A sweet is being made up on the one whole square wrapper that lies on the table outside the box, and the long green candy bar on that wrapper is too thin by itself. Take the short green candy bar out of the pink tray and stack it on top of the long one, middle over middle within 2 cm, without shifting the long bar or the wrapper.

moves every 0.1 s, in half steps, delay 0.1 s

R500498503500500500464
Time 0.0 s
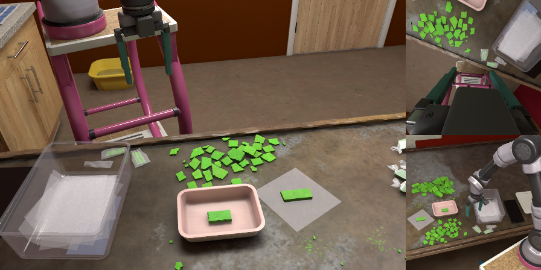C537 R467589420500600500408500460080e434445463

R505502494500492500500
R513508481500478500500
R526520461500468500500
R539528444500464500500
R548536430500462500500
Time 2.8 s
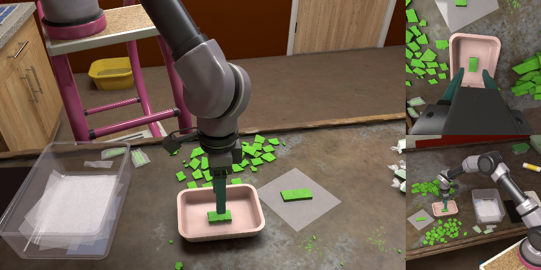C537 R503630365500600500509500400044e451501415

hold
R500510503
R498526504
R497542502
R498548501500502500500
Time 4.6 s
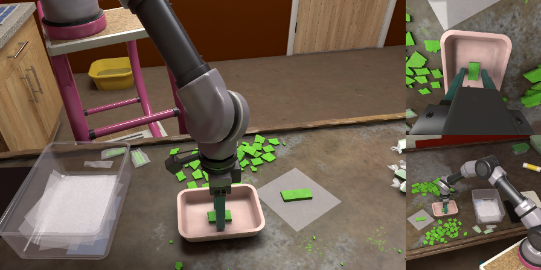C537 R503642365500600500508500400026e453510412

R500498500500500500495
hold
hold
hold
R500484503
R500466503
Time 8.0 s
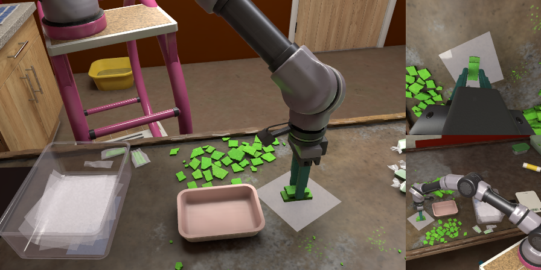C537 R546640379500600500510500401026e478525427

R498506501
hold
hold
R498498501500500500540
R500498503500500500540
R500498503500500500540
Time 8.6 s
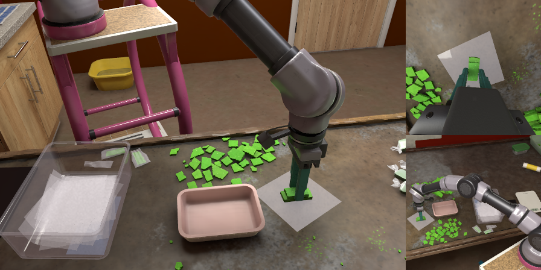C537 R546641379500600500510500401026e478526426

R500498503498500501540
R498498501498500501524
hold
hold
hold
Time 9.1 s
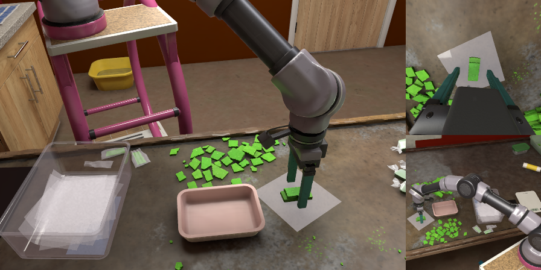C537 R546641379499600500510500401079e478526427

R498494501
R498480501
R498462501
R500440503
R500422503
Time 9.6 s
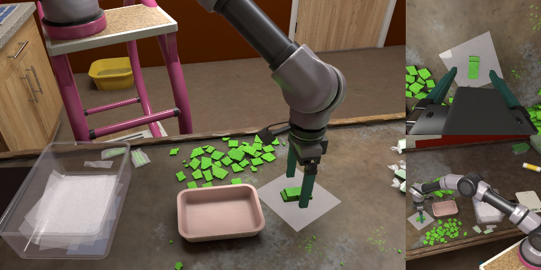C537 R546635379500600500510500401079e477521427

R500406503
R498402501
R498420501
R498448501
R500474503
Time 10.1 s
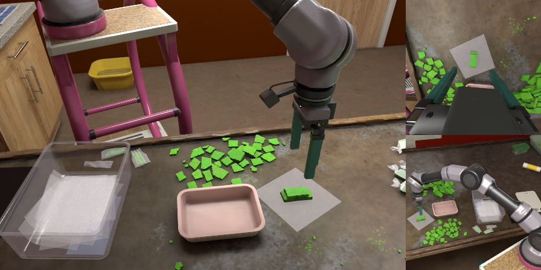C537 R546615379500600500510500401079e474507429

hold
hold
hold
hold
R498496501
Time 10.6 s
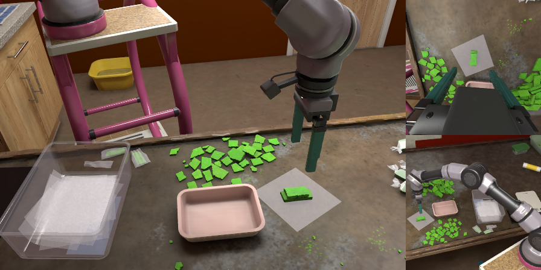C537 R546614379500600500510500401079e474507430

hold
hold
hold
hold
hold
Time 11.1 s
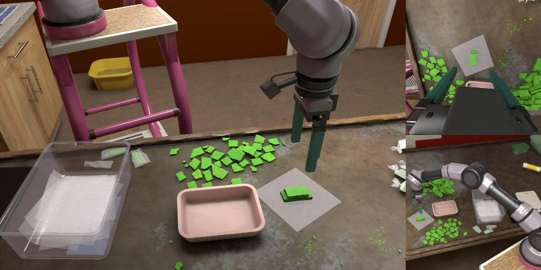C537 R546614379500600500510500401079e474507429

done
